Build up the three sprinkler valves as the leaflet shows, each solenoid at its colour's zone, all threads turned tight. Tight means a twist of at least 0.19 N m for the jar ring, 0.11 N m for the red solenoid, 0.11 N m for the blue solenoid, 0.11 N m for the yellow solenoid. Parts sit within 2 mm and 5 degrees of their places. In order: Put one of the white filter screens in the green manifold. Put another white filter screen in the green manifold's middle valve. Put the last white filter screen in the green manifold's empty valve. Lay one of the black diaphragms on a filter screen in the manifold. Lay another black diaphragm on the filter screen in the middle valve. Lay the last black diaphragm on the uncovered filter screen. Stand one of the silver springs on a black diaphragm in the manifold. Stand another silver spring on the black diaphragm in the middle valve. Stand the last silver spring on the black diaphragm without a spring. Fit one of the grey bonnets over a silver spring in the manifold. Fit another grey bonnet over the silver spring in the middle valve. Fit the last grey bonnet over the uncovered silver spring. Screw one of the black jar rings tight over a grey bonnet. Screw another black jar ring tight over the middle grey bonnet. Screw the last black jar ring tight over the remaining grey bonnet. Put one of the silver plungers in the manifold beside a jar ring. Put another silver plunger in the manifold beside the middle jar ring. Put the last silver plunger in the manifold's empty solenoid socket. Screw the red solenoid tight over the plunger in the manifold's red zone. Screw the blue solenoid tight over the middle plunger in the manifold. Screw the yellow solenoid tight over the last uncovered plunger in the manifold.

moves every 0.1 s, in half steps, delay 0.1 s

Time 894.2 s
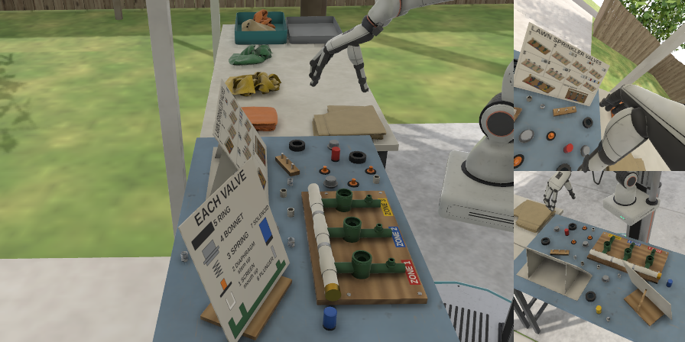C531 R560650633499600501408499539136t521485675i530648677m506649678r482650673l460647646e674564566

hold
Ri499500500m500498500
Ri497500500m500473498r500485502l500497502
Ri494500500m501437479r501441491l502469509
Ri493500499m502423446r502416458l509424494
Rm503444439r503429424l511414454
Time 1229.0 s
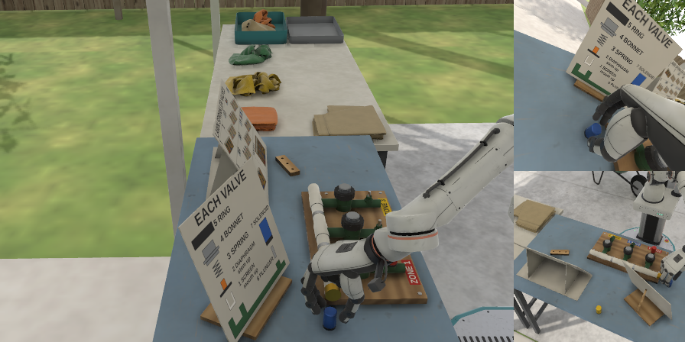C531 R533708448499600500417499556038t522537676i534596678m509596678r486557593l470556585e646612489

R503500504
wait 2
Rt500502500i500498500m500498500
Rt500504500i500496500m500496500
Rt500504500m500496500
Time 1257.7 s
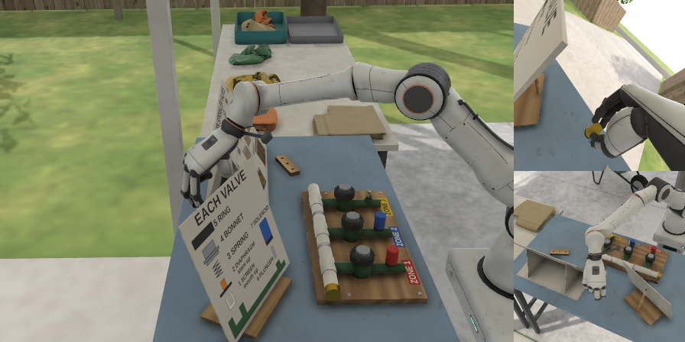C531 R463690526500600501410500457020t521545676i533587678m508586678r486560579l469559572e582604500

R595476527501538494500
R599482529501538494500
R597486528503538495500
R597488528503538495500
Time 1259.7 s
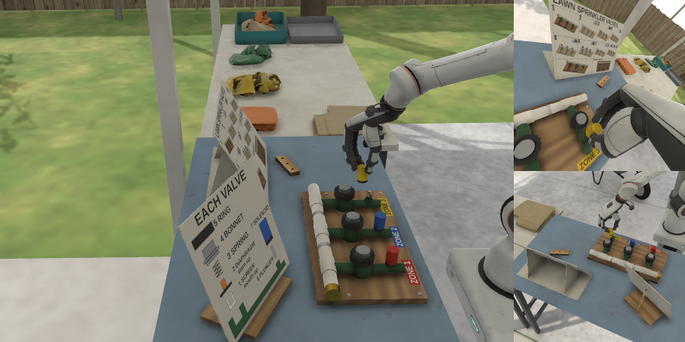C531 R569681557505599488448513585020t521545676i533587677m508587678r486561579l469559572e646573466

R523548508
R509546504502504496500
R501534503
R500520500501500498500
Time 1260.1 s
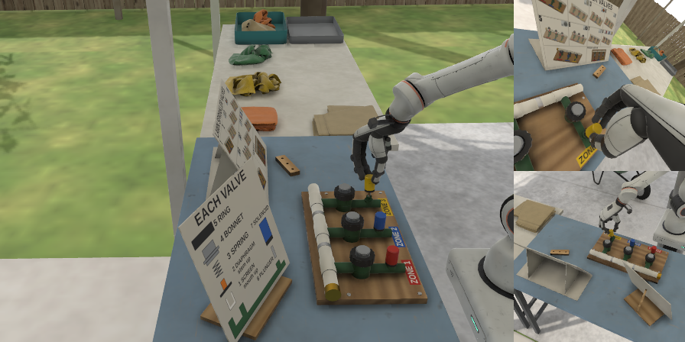C531 R573691559506599488455514588020t521545676i533587677m508587678r486561579l469559572e644573468

hold
hold
R500498500
hold
hold
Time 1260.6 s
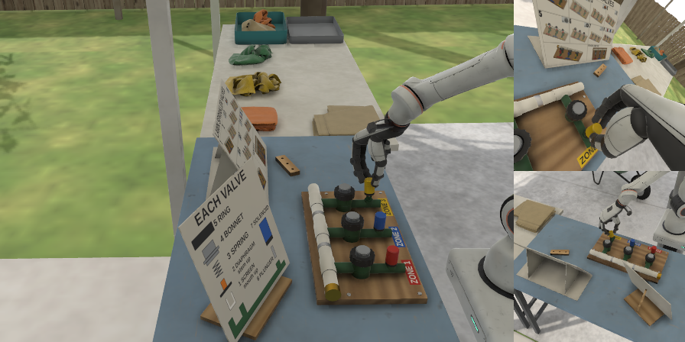C531 R573693559506599488455514588020t521545676i533587677m508587678r486561579l469559572e643573469

hold
hold
R500500500
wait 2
R500498500
hold
R500502500
R500506500
R501506498
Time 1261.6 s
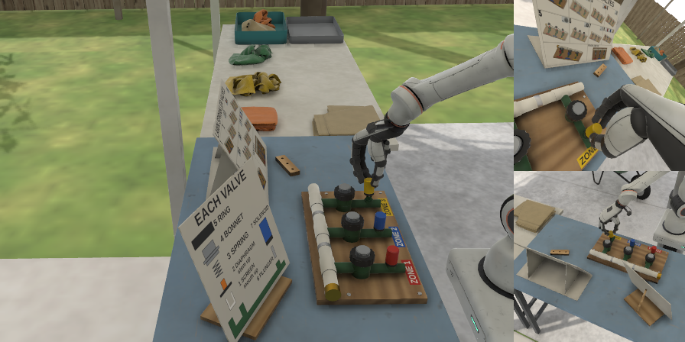C531 R573693559506599488455514588020t521545676i533587677m508587678r486561579l469559572e643573469

R502504496
R503504495504500502500
R503504493507500503500
R504504491509500504500
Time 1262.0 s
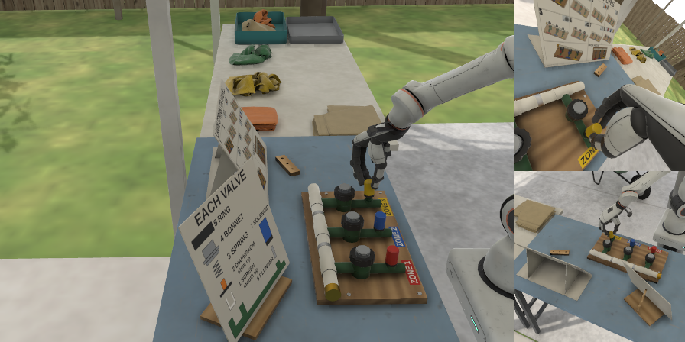C531 R573695559505599489455512588020t521545676i533587677m508587678r486561579l469559572e643573469

R503502493513500506500
R505504494514500507500
R504502491514500509500
R501500494
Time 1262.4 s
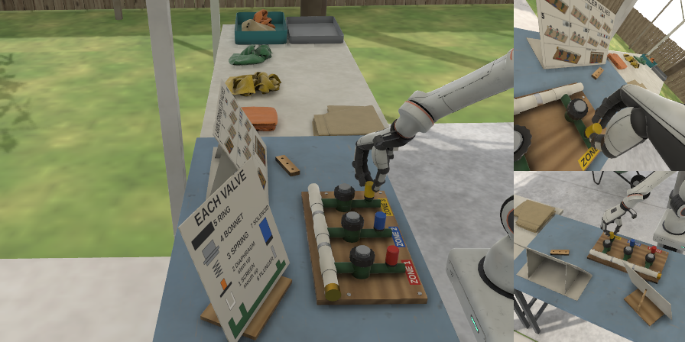C531 R574696557501600499454502589020t521544676i533586677m508585677r486561579l469559572e646573465

hold
hold
R498500499500504500500
R499500497500510500500
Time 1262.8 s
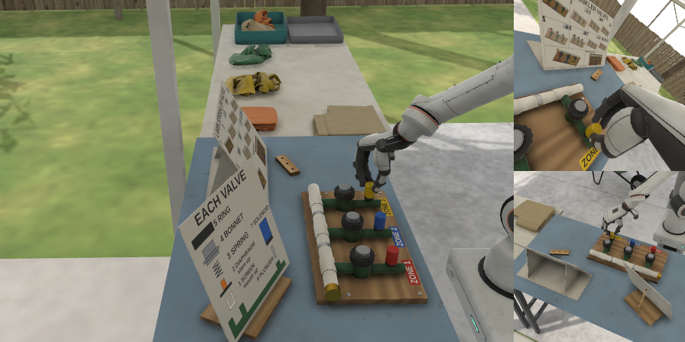C531 R574696557499600501454499589020t521545676i533587677m508585678r486561579l469559572e648573463

R499500497500520500500
R499500497500532500500
R499500497501546498500t503511498
R498500499501556498500
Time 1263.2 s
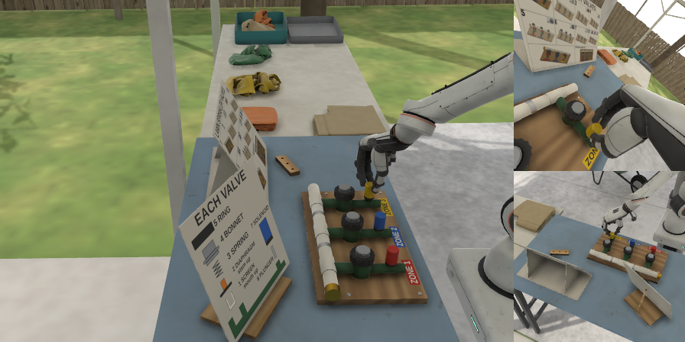C531 R574696557499600501472499596020t520545676i533587677m508586678r486561579l469559572e648573464

R498500499501566498500
R497500501498582499500
R497500501498592499500
R497500501499590497500
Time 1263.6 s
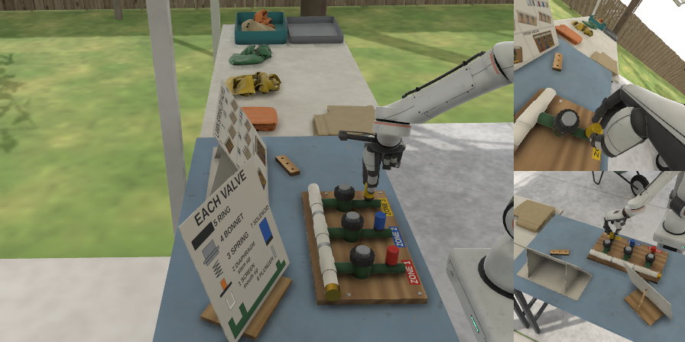C531 R574696557498600501526500597020t520545677i533587677m508586678r486561579l469559572e641573471

R497500501499580497500
R497500501499558497500
R497500501499534497500
R498500499498516499500
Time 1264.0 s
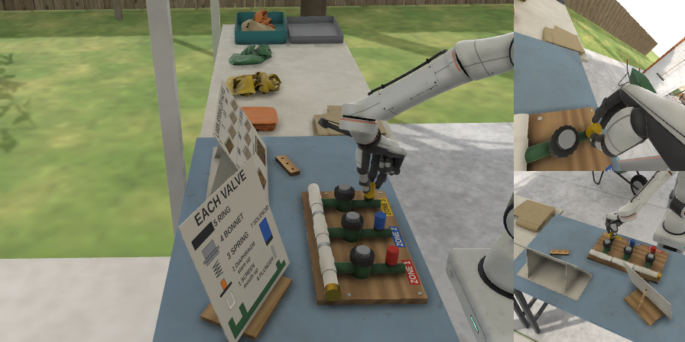C531 R573696557499600502570499571020t520545676i533587677m508586678r486561579l469559572e627575480

hold
Rt504510497
hold
R501498507t502506498i499497499m500497498
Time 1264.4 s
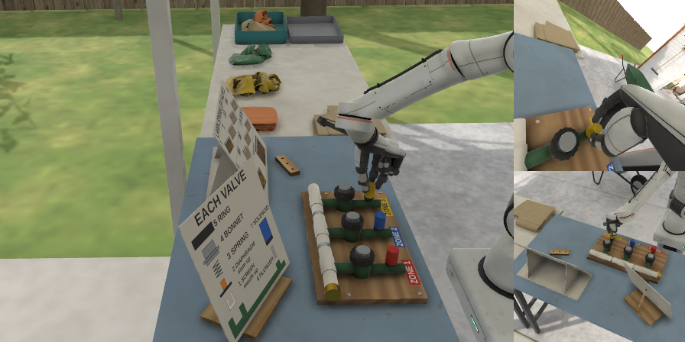C531 R573696557499600501573500568020t520546676i533587678m508586678r486561579l469559572e625576482

R506498520t500501500i500499500m500499500
R509496533t499500500i500501500m500502500
R508498539t501502500i501504501m500503501
R514500535t502506498i500504500m500504500
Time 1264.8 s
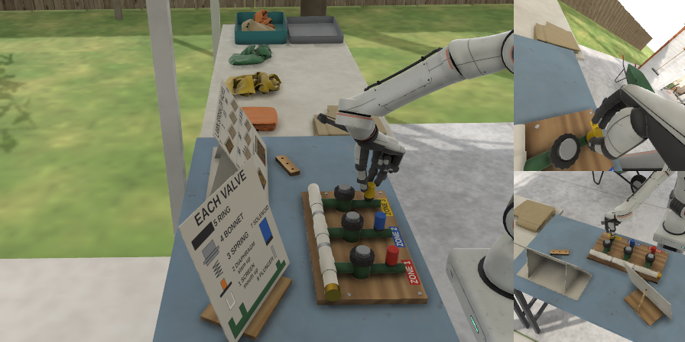C531 R574695561499600501573500568031t518534678i533587677m508586678r486561579l469559572e624576483

R527502528t501508498i500503500m500503500
R535502514t498510498i500501500
R540502499t495510498
R539502483t492508498
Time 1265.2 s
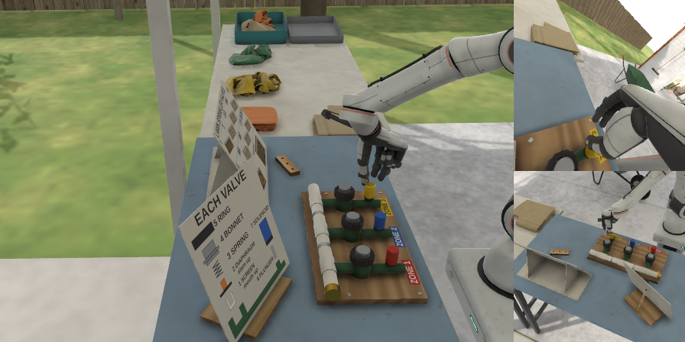C531 R578695567499600501574500568029t527540677i533590678m508590678r486561579l469559572e625576484

R529502467t489504499
R512500461t491498500
R494500462t495495501
R480500473t497492501
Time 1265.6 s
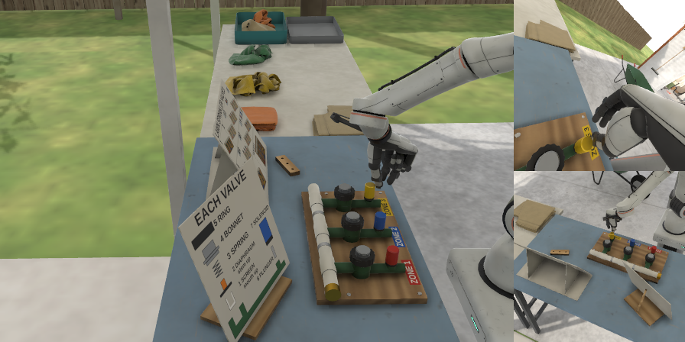C531 R583695561499600502573500568019t517550674i534590678m508590678r486561579l469559572e629575481

R469502486t500491502
R467502500t503491502
R470502512t508491503
R477502525t511496502
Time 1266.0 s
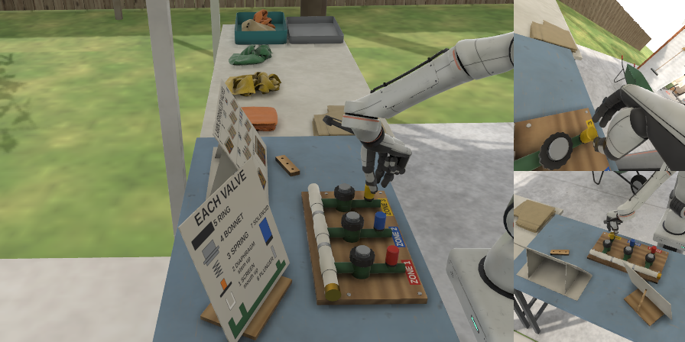C531 R577695558500600501573499568030t509539676i534590678m508590678r486561579l469559572e627575481

R491502533t513502501
R506500534t510507499r501500500l499500500
R522500528t507511498
R533500515t502512498
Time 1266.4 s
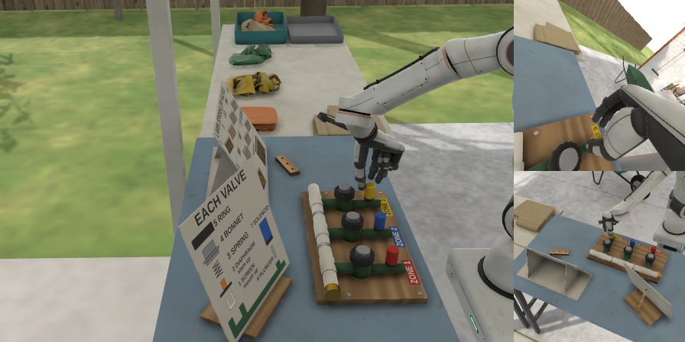C531 R575696565499600501573500568036t524533678i534590678m508590678r487561579l468559572e623576484

R539500501t498511498r499500500l501500500
R536500484t494508499
R526500468t491505499
R509500462t491499500
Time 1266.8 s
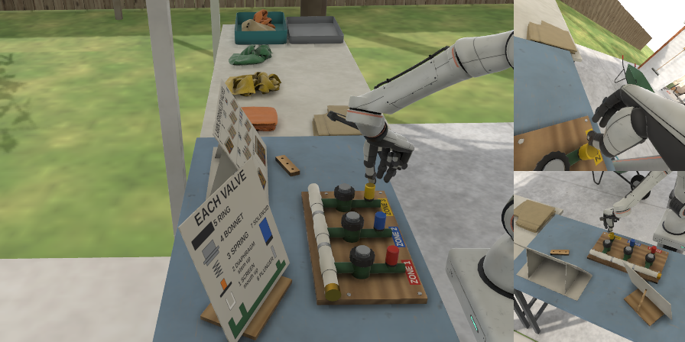C531 R582696565499600501573500568021t526548675i534590678m508590678r486561579l468559572e627575483

R494502462t492495501
R481502471t494490502
R470502484t497487503
R465502499t501486503
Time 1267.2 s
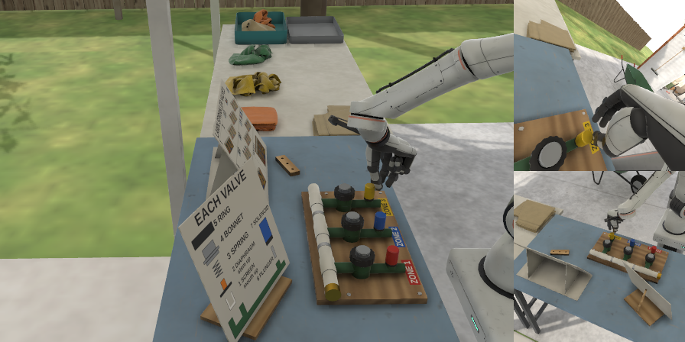C531 R580696558499600502573499568018t515551674i534590678m508590678r486561579l468559572e629575480

R467502513t506486504
R475504526t511490503
R489504532t514498502
R506502534t511505500
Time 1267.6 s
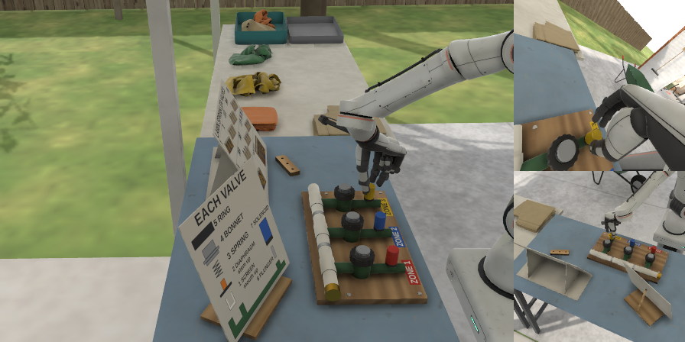C531 R575696561500600501573500568038t516531678i534590678m508590678r486561579l468559572e624576483

R522500528t507509499
R533500515t503511498
R538500498t499512498
R536500484t495511498
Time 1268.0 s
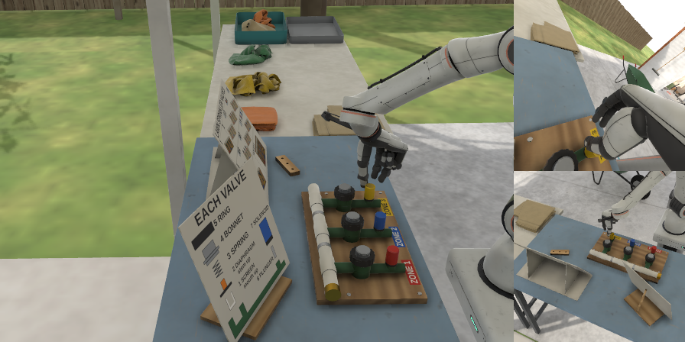C531 R578696567499600501573500568032t530537677i534590678m508590678r486561579l468559572e624576485

R528500469t492506499
R512500461t489500500
R494502462t490495500
R479502470t490490502
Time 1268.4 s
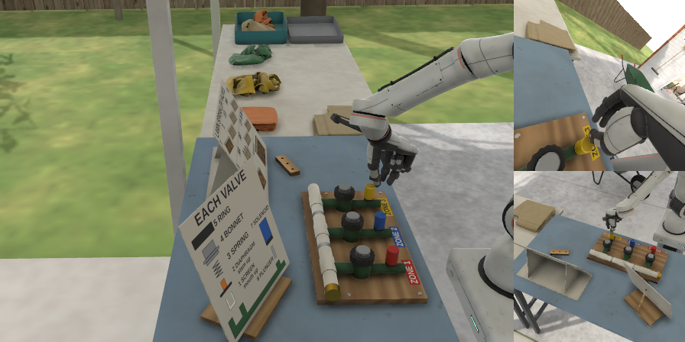C531 R583696561499600502573499568014t526555674i534590678m508590678r486561579l468559572e629575481

R469500481t492484503
R463502489t498482504
R460504492t504480505
R464506492t508482505
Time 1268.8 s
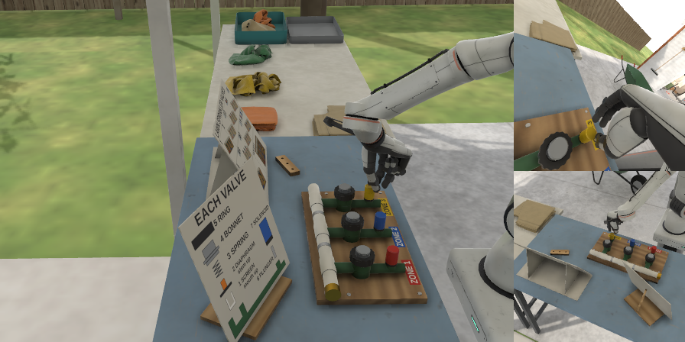C531 R578696558500600501573499568018t510551673i534590678m508590678r486561579l468559572e627575481

R482504496t509491502
Rt505503500i500501500m500501500r500500504l501498505
Rt503507499r500499505l501499504
Rt501508499l501499504
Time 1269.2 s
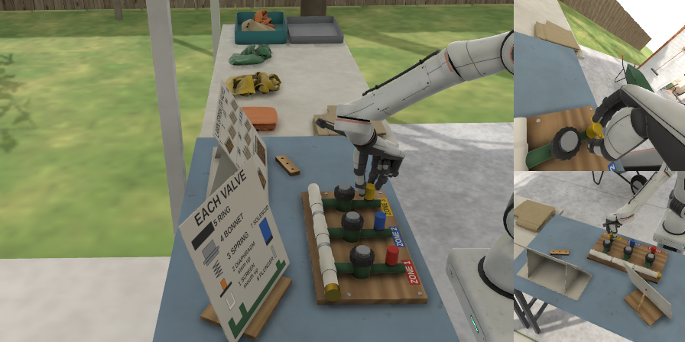C531 R573697557500600501573499568034t520535677i534590678m508591678r486561581l469558574e624576482

Rr500499503l500500504
Rt500503500i500499500m501498500r500497510l501498509
Rt500505500i500496500m501496500l501498508
R500500500500502500500t500505500m501495500
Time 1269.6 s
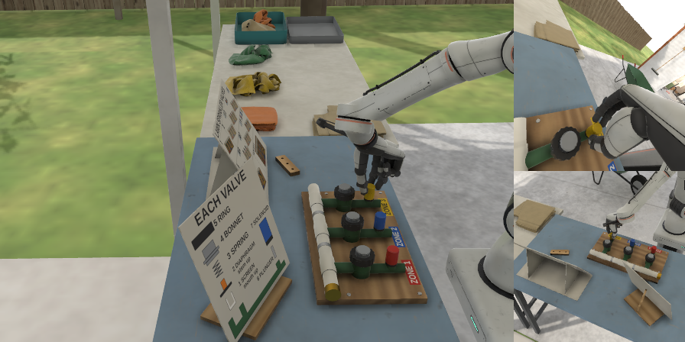C531 R573697557499600501573500568027t521542677i534590678m509590678r486558590l469556582e624576482

R500500500500504500500t500505500i500496500m499500500
R500500500500506500500t501503499i500499500m500498499
R501500498500516500500t502512496i499496498m499494497r500500497l501500497
R502500501500532500500t502521493i498491497m500489496r500500496
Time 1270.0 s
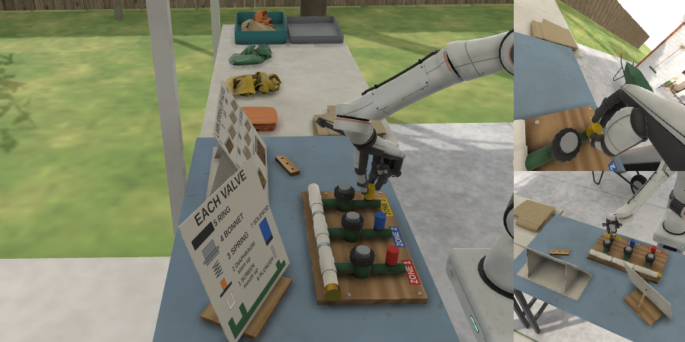C531 R573697557500600501576500565023t521545677i534588678m509589678r486557594l470556585e623576483

R502500501500556500500t502517495i499493498m500491497r500500496l501501496
R502500501500580500500t503518495i499493498r500500496l501501496
R502500501500592500500t505520494i498492498m499490496r500500496
R502500501498594499500t507522493i498492497m499489495r500500496l501501497
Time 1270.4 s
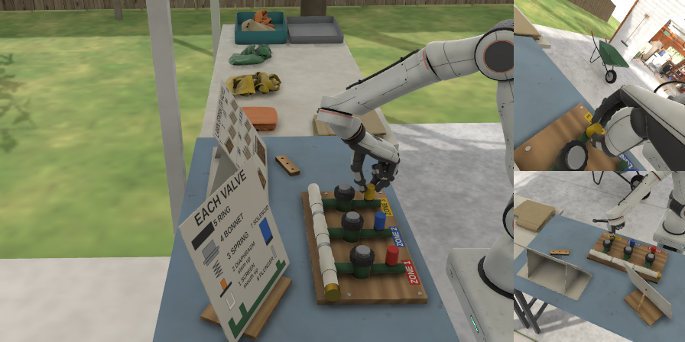C531 R573697558500600502597500523020t517546676i534586677m509588678r486557588l470556580e615580489

R502500501497576501500t508523492i498492497m499488495r499501496l500501497
R501500498497552501500t510523493i498492497r499501496l500501497
R503498499499528502500t513522493i498491497m499487495r499501496l500501497
R501498498
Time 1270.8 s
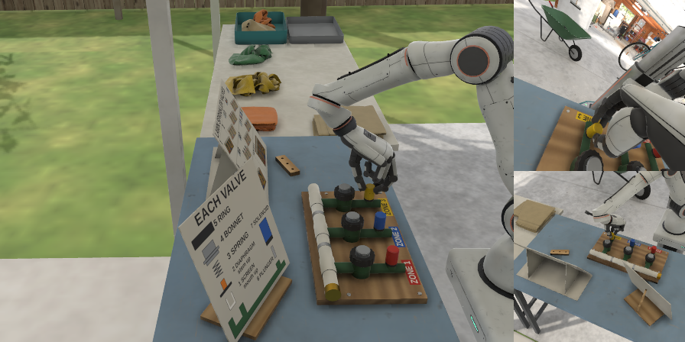C531 R574697558501600501597500474018t513548675i534585677m509588678r486558583l470558576e609585500

Rt516522493r500501497l500501497
hold
Rt513518495i498493498m500490496r500501499
Rt505507499i499497500m500496499r500500501l500500501
Rt500499500i500501500m500501500
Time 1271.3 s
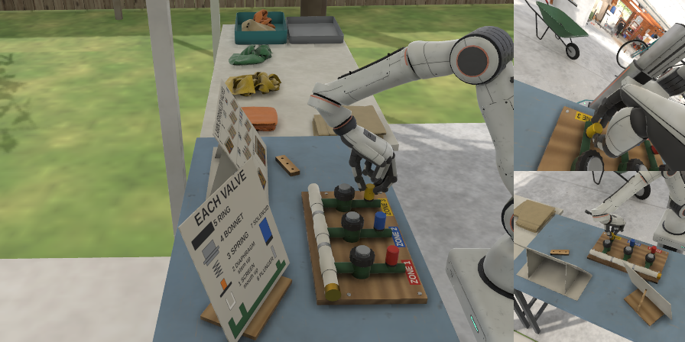C531 R574697558500600501596500473019t513547675i535586678m509588678r486559581l469559573e609586500

Rt500499500m500501500
Rt500498500i500502500m500502500
Rt500498500i500502500m500502500
Rt500496500i500504500m500504500
hold
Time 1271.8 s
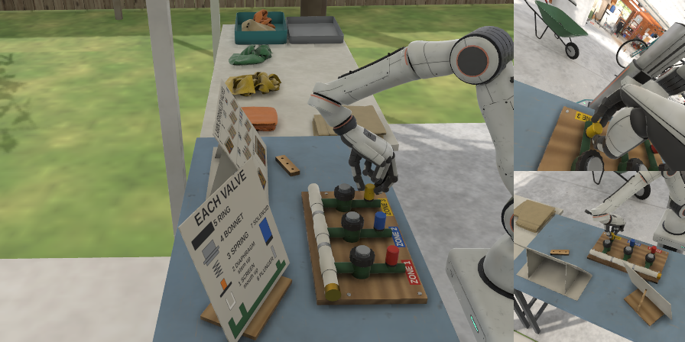C531 R573697558500600501596501473024t513545675i535589677m509591678r486558581l469559574e609586500

Rm500501500
Rt504498501i499501500r500499503l500499502
Rt506498501i499501500r500499509l501496505
Rt507498501i499501501r500499508l501498504
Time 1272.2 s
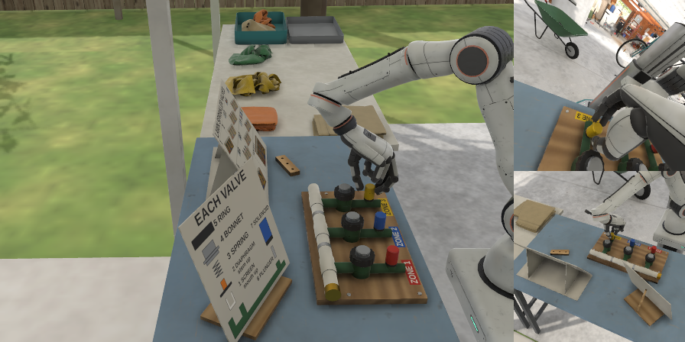C531 R573697558500600501596501472030t515541676i534592677m509593678r486558583l469558575e609586500

Ri500501501m500501500r500499505
Ri500501500r500500503l501500502
Rr500500503l500500502
Rt501499500r500500503l500500502
Rr500500502l500500502
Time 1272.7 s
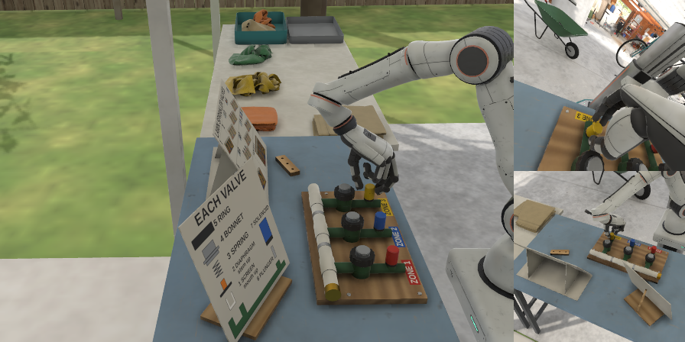C531 R573697558500600501596501472032t520540676i534593678m509594678r486557591l470556580e609586500

Rl501500502
R504498497r500500501l501500502
Rl500500503
Rl500500502
hold
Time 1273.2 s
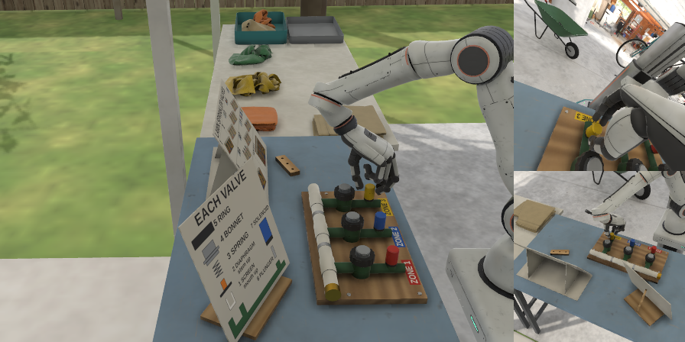C531 R574697558500600501596501472033t521539676i534593678m509594678r486557594l470556584e609585500

hold
R501484498t500495500i500506500m500505500
R501466498t500489500i500512500m500511500
R503450499t500484500i500516500m500516500
R503442499500496500500t500482500i500517500m500517500
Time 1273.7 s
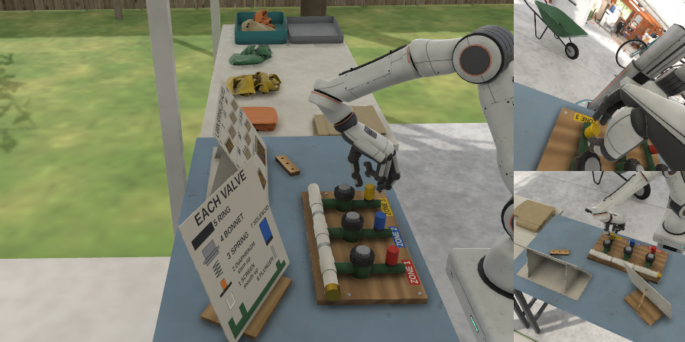C531 R574694557500600501596501472043t521534677i534599678m509599678r486557594l469556584e610585499

R504436497500486500500t500487500i500513500m500513500
R506434492501474498500
R510442489501456498500
R511452485501442498500
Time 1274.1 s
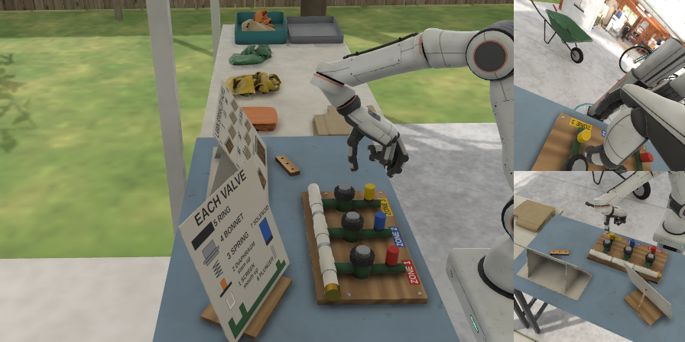C531 R574680557499600502598501483079t521517677i534617678m509617678r486557594l469556584e615581494

R514460484501434498500
R515466483501432498500
R515468483500430500500
R516468485500434500500
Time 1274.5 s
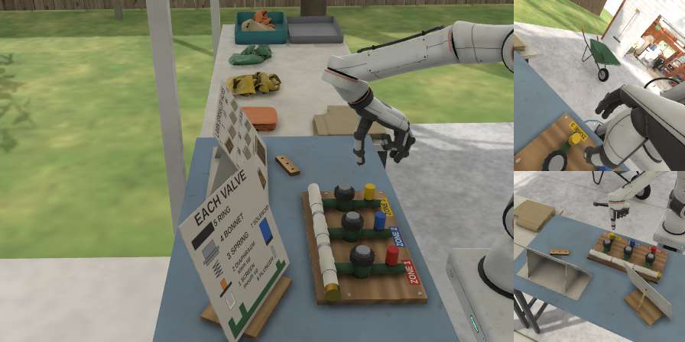C531 R577671554499600501595500530080t521516677i534617678m509617678r486557594l469556584e627575481

R513468486501442498500
R510472487501450498500
R509480491500462500500
R507486494500472500500
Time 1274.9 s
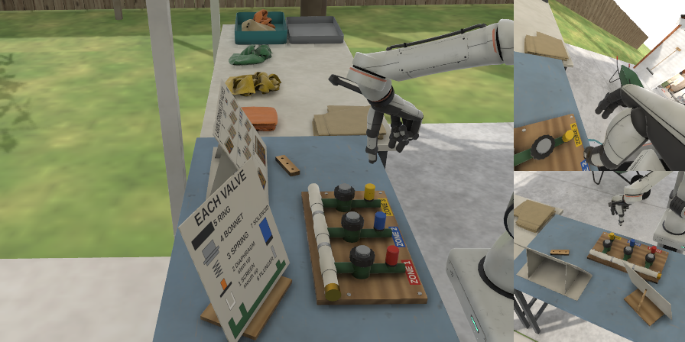C531 R580665551500600501572499569080t521516677i534617678m509617678r486557594l469556584e642573470

R504498495502482501500
R502506496502490501500
R501506498500496500500
hold
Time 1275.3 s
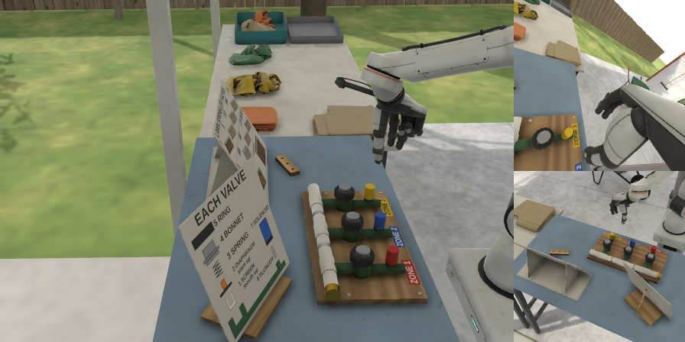C531 R581664550500600501560499580080t521516677i534617678m509617678r486557594l469556584e649573466

hold
R502500501
hold
R500500500
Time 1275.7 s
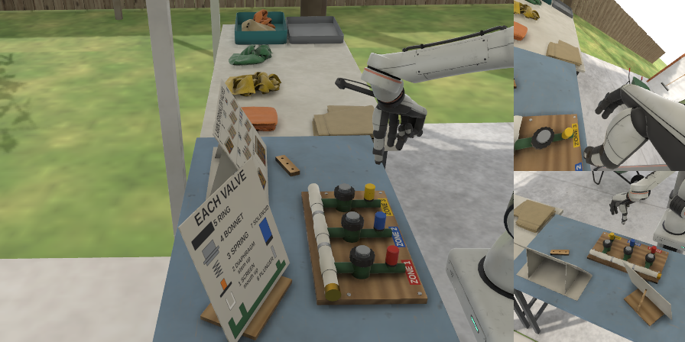C531 R581664550500600501560499580080t521516677i534617678m509617678r486557594l469556584e649573466

hold
hold
hold
hold
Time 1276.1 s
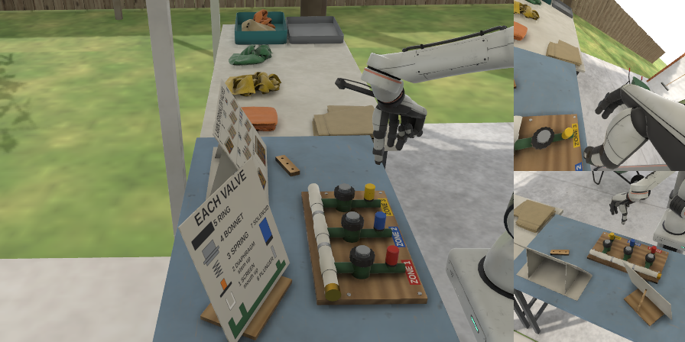C531 R581665550499600501560499580080t521516677i534617678m509617678r486557594l469556584e648573466

done
